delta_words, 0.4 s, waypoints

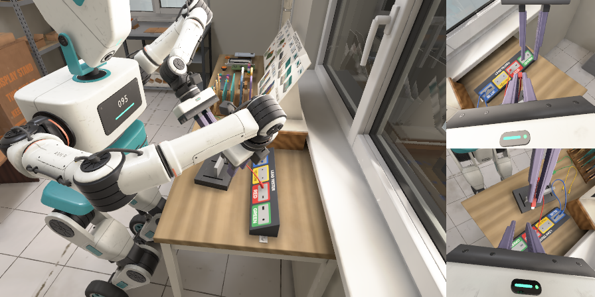R 36 478 536, -17 89 42, 75 -16 64, 28. L -1 462 614, 54 74 -40, -66 8 -75, 11. Base. Camera 657, 0 61 79, 100 0 0

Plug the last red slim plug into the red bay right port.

R left 2 up 5 near 35 tipaway 0 L right 26 down 12 near 14 tipaway 3 ccw 11 tipleft 10 close 11 B500500500
